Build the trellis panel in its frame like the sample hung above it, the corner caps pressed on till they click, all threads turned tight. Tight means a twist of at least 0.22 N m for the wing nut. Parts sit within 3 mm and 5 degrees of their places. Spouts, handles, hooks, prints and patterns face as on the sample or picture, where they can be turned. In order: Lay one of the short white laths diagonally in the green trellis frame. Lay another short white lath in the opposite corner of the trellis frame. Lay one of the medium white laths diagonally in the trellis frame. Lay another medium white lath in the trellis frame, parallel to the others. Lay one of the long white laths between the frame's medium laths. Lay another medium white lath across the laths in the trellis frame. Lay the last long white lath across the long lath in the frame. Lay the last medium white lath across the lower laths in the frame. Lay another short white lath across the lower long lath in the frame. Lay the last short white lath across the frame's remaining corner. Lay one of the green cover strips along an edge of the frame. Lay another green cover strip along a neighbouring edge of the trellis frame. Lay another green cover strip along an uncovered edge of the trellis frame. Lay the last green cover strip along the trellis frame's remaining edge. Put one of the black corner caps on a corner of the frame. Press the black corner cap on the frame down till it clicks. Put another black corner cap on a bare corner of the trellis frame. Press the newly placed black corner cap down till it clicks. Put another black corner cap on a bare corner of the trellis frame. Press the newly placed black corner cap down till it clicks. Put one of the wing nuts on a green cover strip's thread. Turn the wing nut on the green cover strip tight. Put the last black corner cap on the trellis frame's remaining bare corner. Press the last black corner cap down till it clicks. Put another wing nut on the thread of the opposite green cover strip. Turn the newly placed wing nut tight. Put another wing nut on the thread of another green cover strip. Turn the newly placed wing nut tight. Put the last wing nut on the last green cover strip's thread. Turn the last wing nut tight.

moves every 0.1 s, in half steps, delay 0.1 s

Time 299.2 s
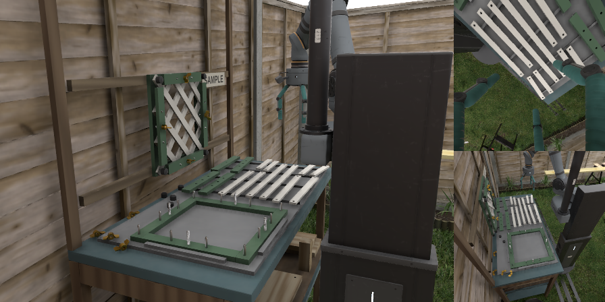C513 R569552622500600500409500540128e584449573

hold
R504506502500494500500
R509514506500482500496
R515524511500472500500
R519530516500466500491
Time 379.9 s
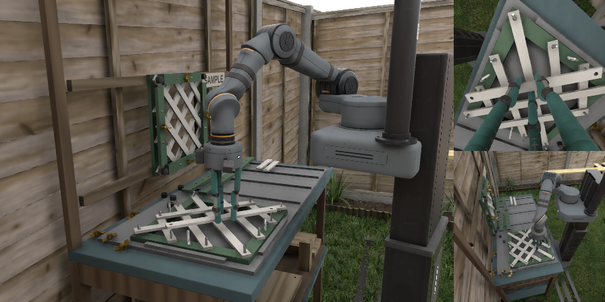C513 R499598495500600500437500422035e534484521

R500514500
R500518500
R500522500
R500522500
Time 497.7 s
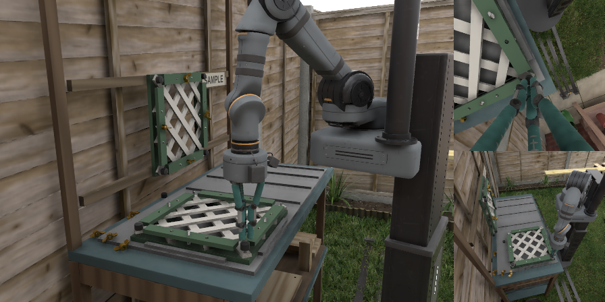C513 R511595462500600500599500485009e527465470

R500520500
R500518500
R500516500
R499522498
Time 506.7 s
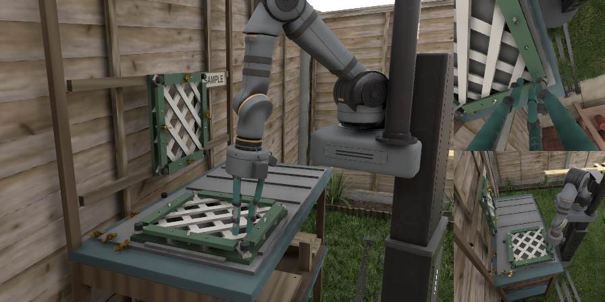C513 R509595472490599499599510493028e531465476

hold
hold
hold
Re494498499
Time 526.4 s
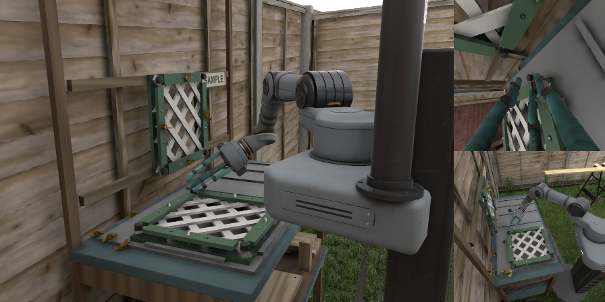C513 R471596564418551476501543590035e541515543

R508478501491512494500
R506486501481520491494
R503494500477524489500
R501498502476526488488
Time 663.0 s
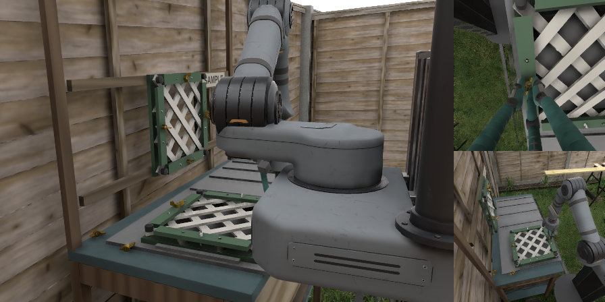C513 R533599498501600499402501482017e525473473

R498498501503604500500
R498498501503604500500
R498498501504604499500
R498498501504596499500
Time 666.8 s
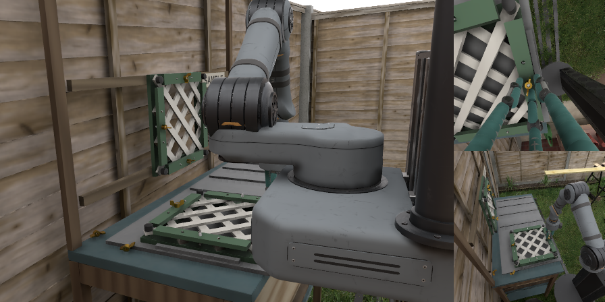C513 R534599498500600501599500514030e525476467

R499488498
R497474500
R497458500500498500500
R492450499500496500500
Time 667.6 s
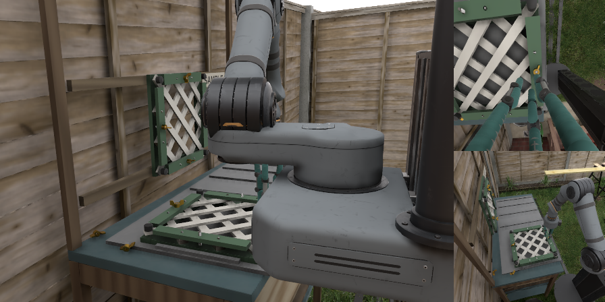C513 R525588496500600501596500529030e519468461

R429500487500462500500
R429500487498462501500
R427500489498462501500
R427502489500462500500
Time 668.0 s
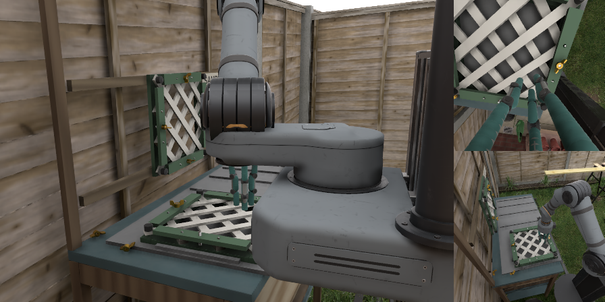C513 R509588494501600500583500556030e509467458

R427500489501462502500
R430500489501462502500
R430500489500464500500
R429500487498464501500
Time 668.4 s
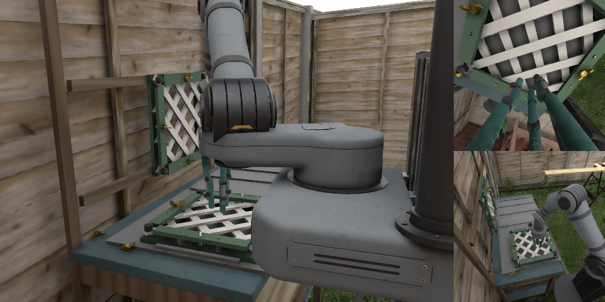C513 R493588491501600500563499577030e499467455

R427500489498462501500
R429500490501462502500
R430500489501462502500
R429500487500462500500
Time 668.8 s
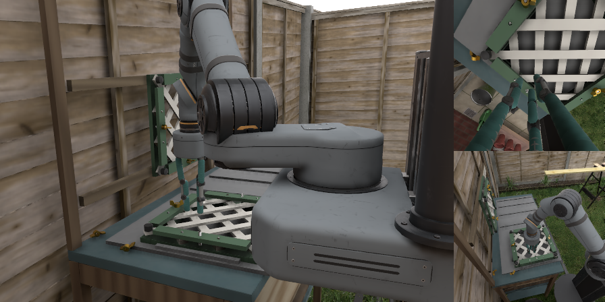C513 R477588489500600500539500592030e490468453

R429500487498462501500
R429500490498462501500
R429500490501464502500
R429500487501464502500
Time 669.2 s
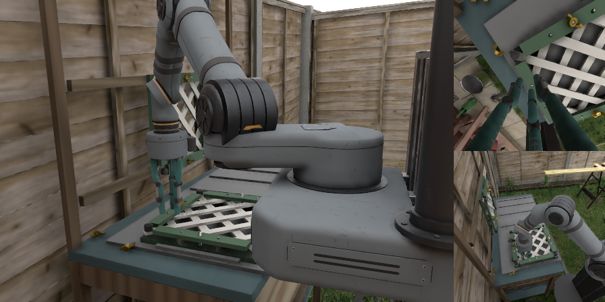C513 R462588486501600500510500599030e481470451

R429500487498462501500
R430502489498462501500
R430506489500462503500
R433512489501466502500
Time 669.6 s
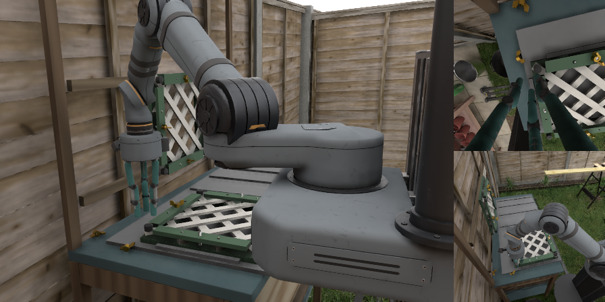C513 R446588483501600499481501598030e472473449

R450530492501474502500
R469548495500484503500
R487556499500492503500
R497554502
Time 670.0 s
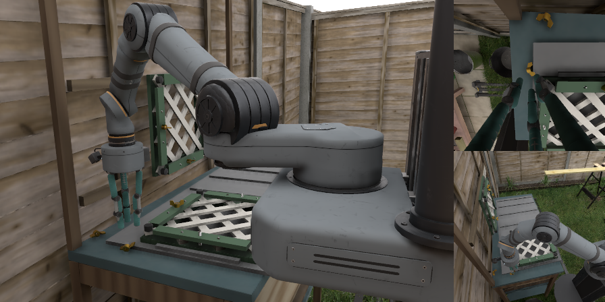C513 R436596482500600499464501593030e465480450

R500542500
R500528500
R500514500
hold
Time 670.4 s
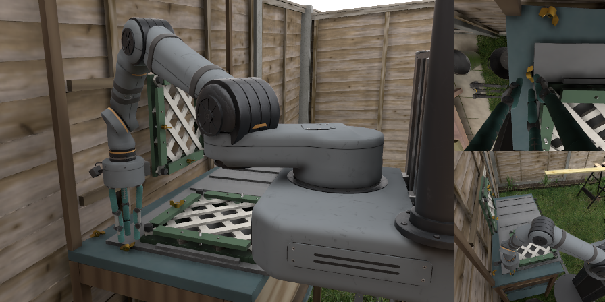C513 R436604482500600500464500593030e462487452

hold
hold
hold
R500510500
R500518500
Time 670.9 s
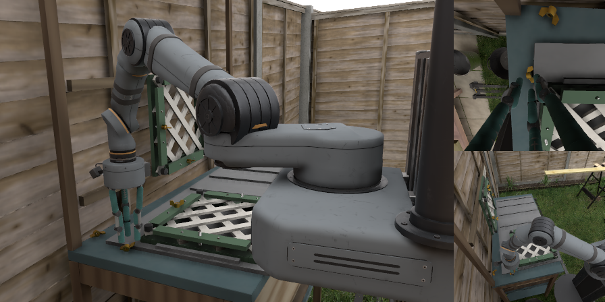C513 R436605482500600500464500593030e462487452

R500524500
R500524497
R500514493
R499504488
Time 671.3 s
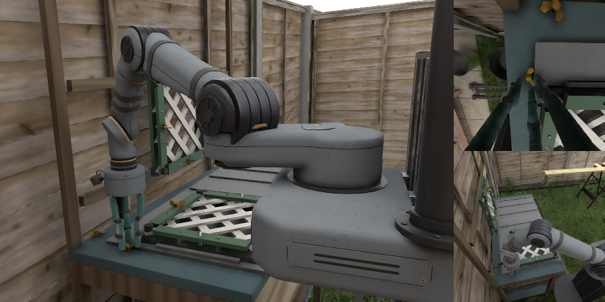C513 R436609481500600500464500593030e462490453

R501500484
R501500484
R499500486
R499500486
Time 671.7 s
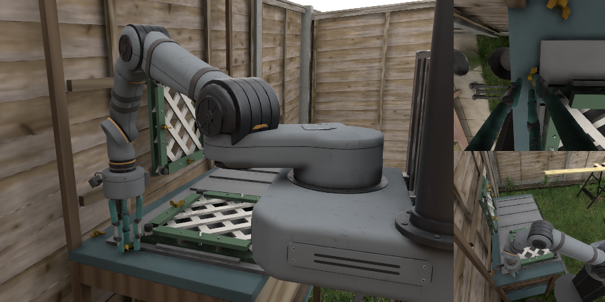C513 R436609478500600500464500593030e461490452

R499500486
R498500484
R498500484
R499500486
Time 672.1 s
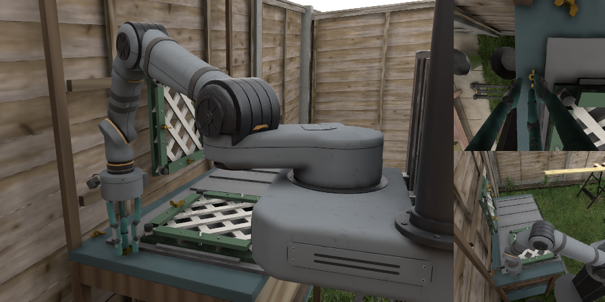C513 R436610475500600500464500593030e461489449

R500500490
R500500493
R500498500
R501494504
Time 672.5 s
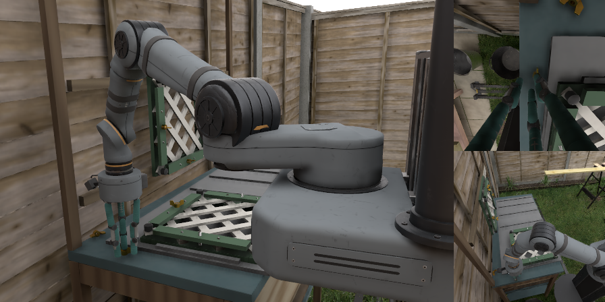C513 R436609473500600500464500593030e460488448

R501484504
R500478503
R500480500
R500486500
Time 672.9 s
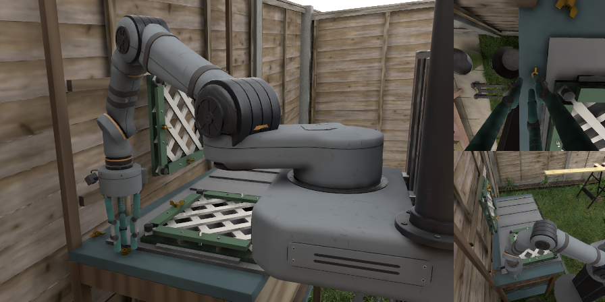C513 R436606474499600500464500593030e461486448

hold
hold
R500500500
hold
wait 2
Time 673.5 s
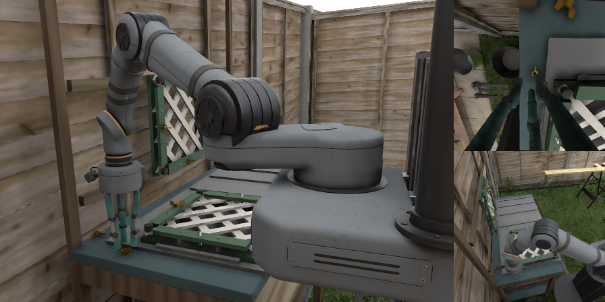C513 R436605474500600500464500593030e461485447

R497500507502494499500
R495498514502486499500
R491496519500478500500
R491496521499476498503
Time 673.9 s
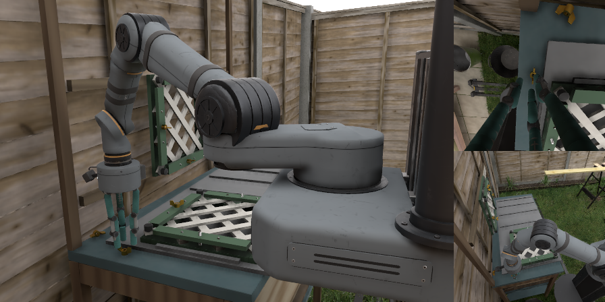C513 R435604476500600500457500590030e461485448

R495502516500482500500
R496508508500490500500
hold
R498502501500498500500
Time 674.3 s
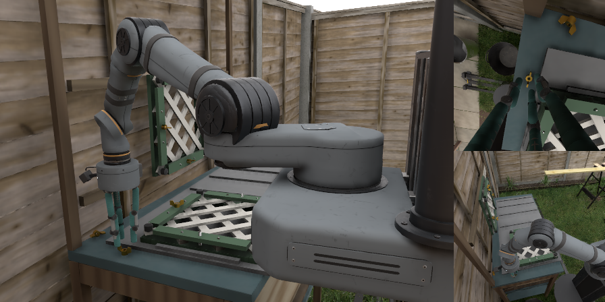C513 R434605478501600500447500585033e460487450

hold
R500500500
hold
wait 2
R501506502500494503500
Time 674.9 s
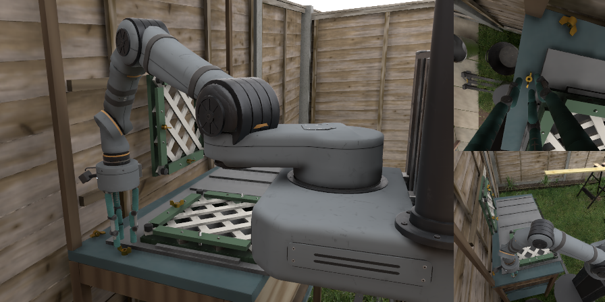C513 R434605478501600500446500584033e460487450

R501514502500488503500
R503524500
R499530498500496500500
R499528498
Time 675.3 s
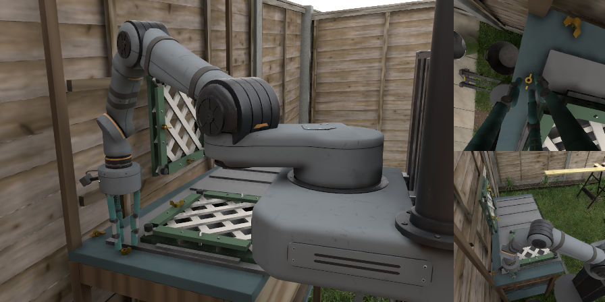C513 R434608479499600500442500581033e460488452

R500520500
R501510502
hold
R500500500
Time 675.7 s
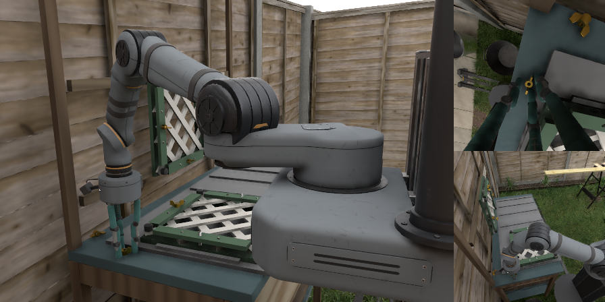C513 R434612479500600500441500581033e459492453

R500500500500500500467
hold
hold
hold
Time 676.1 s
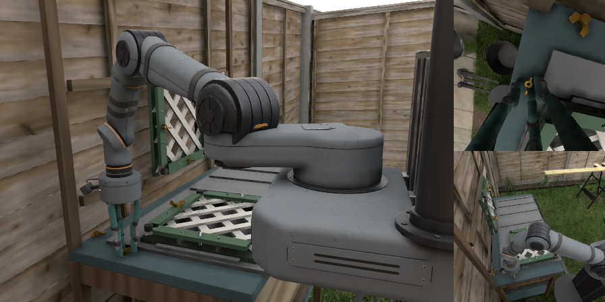C513 R434612479499600500441500581025e459492453

hold
hold
hold
hold
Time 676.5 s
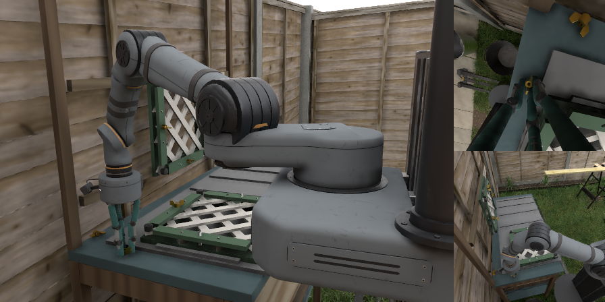C513 R434612479499600500441500581018e459492453

hold
hold
R500488500
R500474500
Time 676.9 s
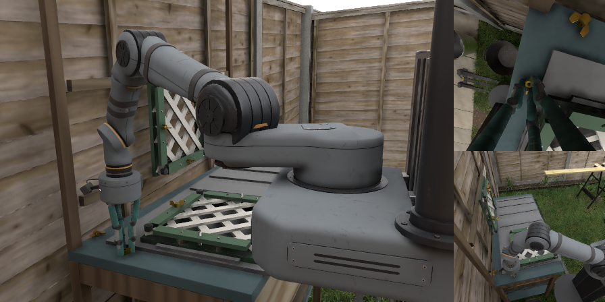C513 R434612479500600500441500581017e459492453

R500450500
R503430500
R513422511
R528426524
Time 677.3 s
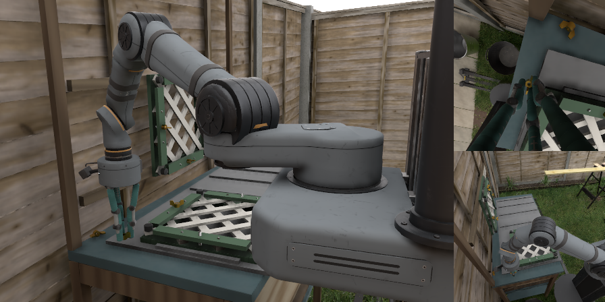C513 R434600479499600500441499581017e462484450

R550450545
R569478561
R578494570
R579498571
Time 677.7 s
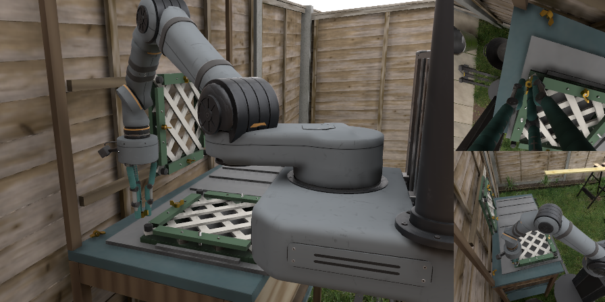C513 R446591490499600500441500581017e470476454

R579498571
R579498571
R579498571
R578500570
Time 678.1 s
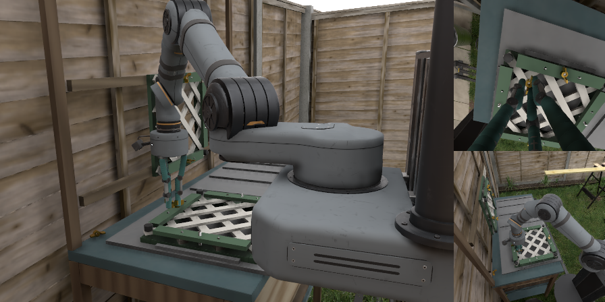C513 R464590505499600500441500581017e481476465

R579500568
R579498571502500499500
R579496571
R578498570
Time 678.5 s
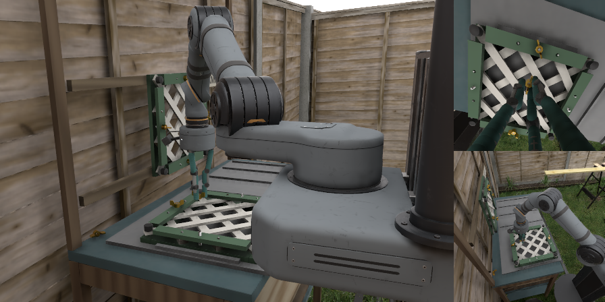C513 R481590521500600500441500581017e493478476

R579498571
R579498571
R578498570
R574498568502500499500
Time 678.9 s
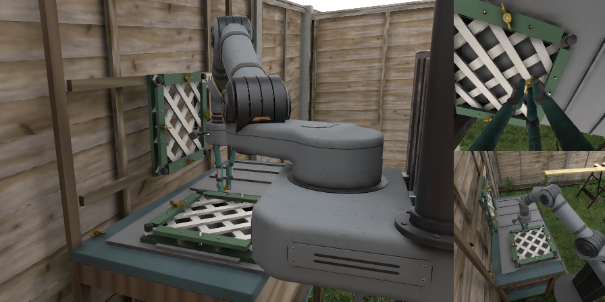C513 R499589536500600500441500581017e505482487

R564498557
R548500542
R526506523
R510510510
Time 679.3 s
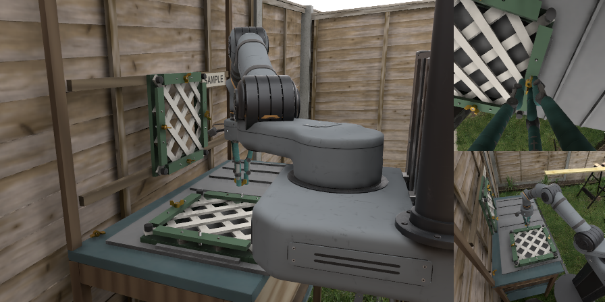C513 R511589548500600500441500581017e515487495

R500508503
R498504501
hold
hold
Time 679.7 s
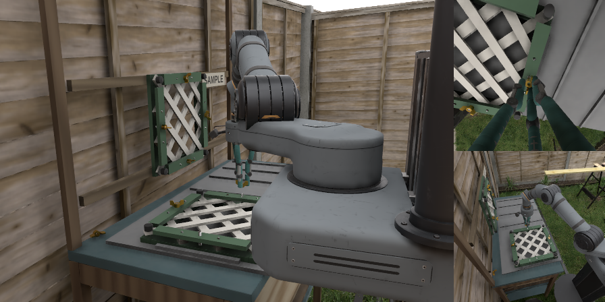C513 R512591548500600500441500581017e515489496

hold
R500510500
R502520499
R502524499
R500522497
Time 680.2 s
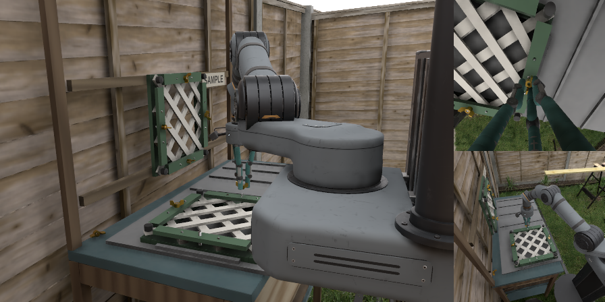C513 R512593548500600500441500581017e515490497

R499518498
R500514500
R500508500
hold
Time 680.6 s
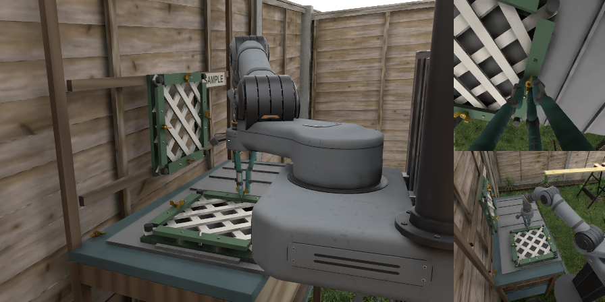C513 R512597548500600500441500581017e515493497

R500500500
hold
R500500500500500500511
hold
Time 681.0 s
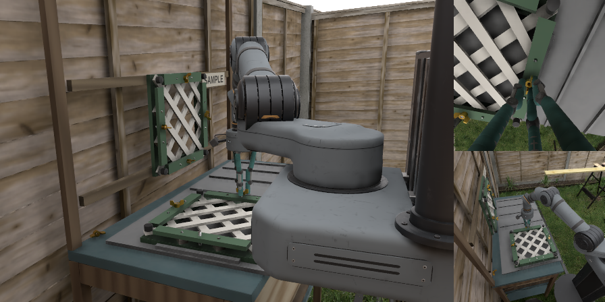C513 R512598548500600500441500581017e515493497

hold
hold
R500496500
R500486500
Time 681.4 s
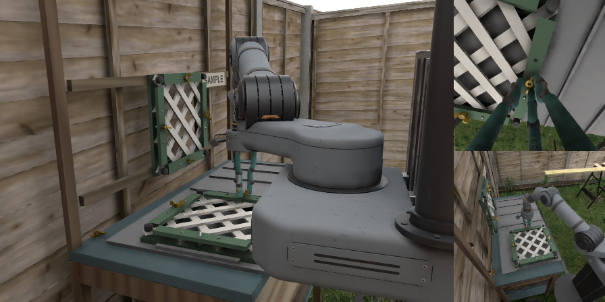C513 R512598548500600500441500581028e515493497

R500476500
R499472498
R501476502
R505488514498500501500
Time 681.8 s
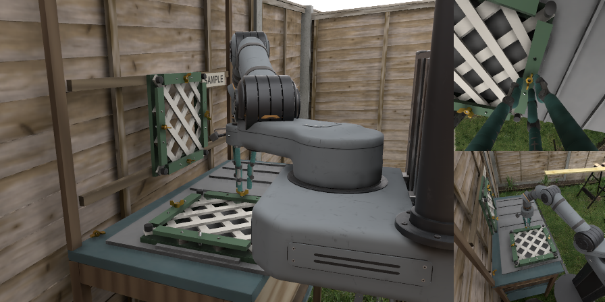C513 R512592548500600501441500581028e515490496

R510498525498500501472
R515506531
R512508531
R506506518
